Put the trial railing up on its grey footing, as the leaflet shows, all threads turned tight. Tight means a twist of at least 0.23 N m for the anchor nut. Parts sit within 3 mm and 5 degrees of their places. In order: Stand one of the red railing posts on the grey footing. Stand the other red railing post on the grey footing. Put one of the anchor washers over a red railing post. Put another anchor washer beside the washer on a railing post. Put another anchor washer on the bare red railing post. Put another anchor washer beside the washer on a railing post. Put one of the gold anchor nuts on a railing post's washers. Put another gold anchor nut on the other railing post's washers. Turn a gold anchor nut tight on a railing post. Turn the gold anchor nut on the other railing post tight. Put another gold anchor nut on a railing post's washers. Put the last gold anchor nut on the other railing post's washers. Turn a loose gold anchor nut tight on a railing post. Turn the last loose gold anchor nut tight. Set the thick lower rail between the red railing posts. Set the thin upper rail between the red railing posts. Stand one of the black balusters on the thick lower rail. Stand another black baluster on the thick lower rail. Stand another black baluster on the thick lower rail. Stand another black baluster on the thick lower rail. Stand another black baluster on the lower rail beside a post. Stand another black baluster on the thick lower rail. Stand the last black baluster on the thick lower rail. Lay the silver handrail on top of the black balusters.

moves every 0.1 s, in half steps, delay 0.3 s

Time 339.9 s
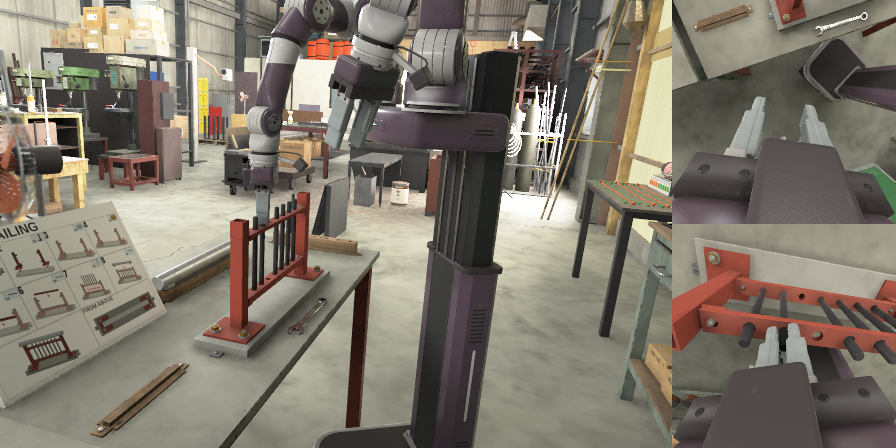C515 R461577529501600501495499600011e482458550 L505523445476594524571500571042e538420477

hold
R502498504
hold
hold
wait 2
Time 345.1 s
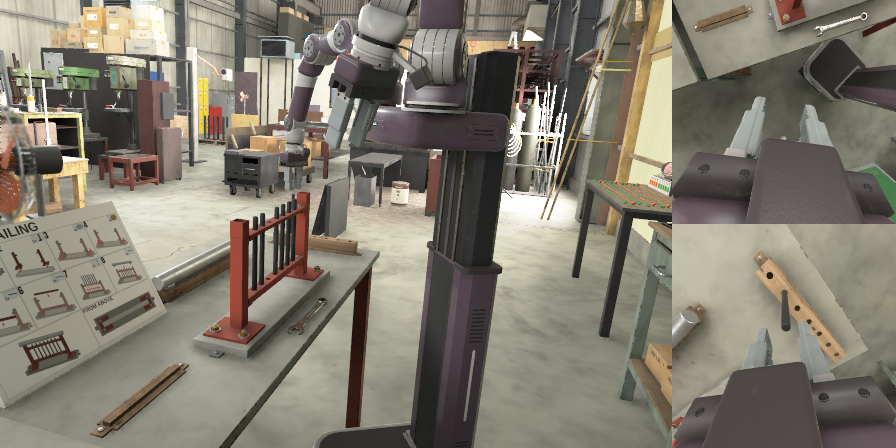C515 R464585686500600500573500568032e485467660 L505522445476594524571500571042e538420476

R503526499
R503520499
R501508498
R501500498
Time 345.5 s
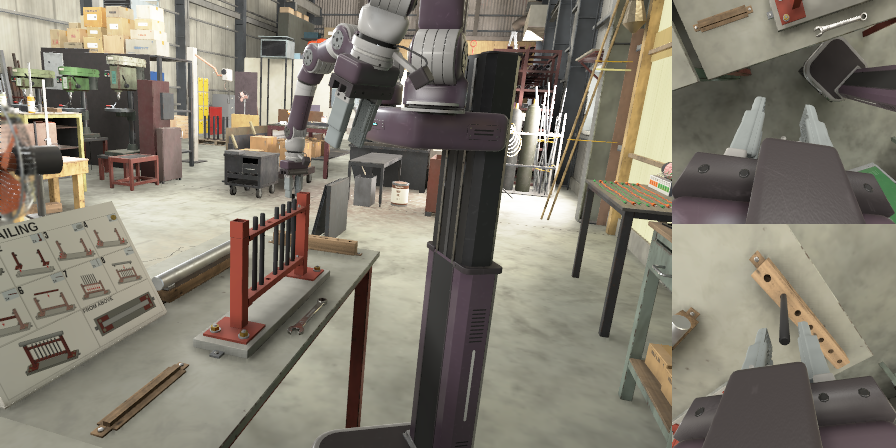C515 R465593686500600499573500568032e484474661 L505522445476594524571500571042e538420476

hold
R501498498500502500468
hold
hold
hold
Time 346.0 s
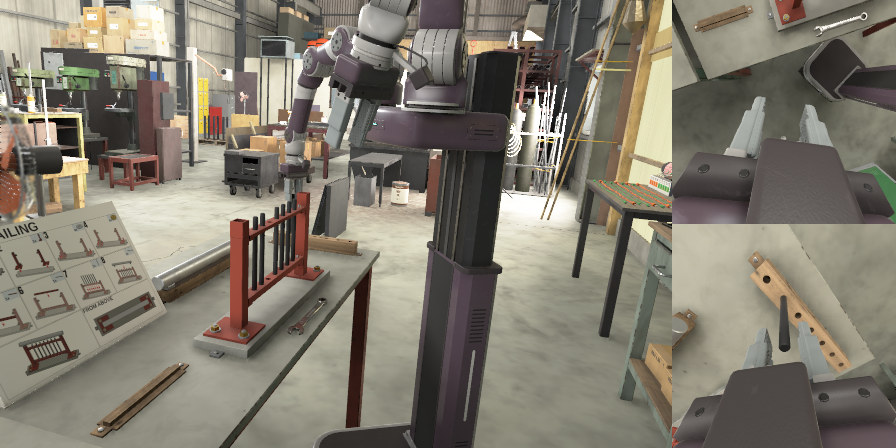C515 R465595686500600500573500568032e484476661 L505522445476594524571500571042e538420476

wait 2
R502470501
R501442496500498500500
R498428474500494500500
R492424447500490500500
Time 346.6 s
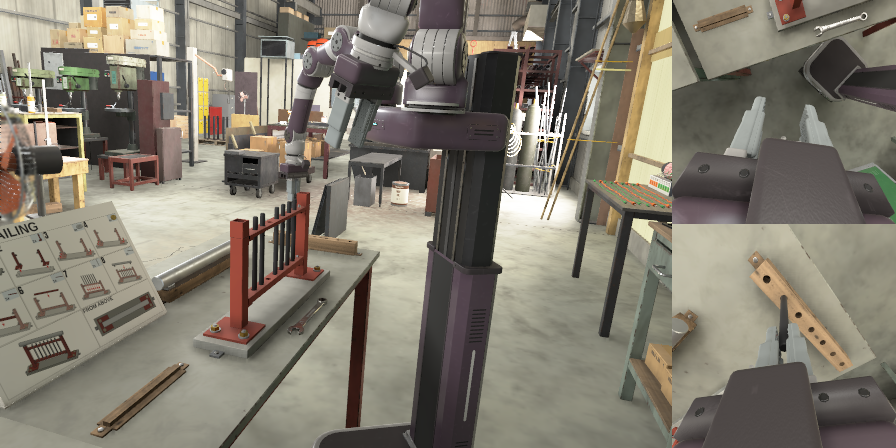C515 R465595686500600500573500568011e484476661 L505522445476594524571500571042e538420476

R486432413496484502500
R483444395497480501500
R483450388498478499500
R483452388498478499500
